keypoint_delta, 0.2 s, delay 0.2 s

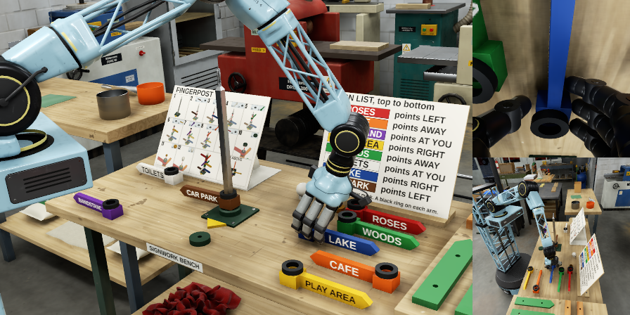R 158 677 1251, -26 94 20, -63 -1 -77, 50, tips 0 -37 176, 30 25 178, 0 36 178, -30 36 178. Base. Camera 711, -3 36 93, 100 7 0

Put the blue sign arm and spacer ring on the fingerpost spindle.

R500501500483500481517500522t500530491i500487495m500483496r500483496
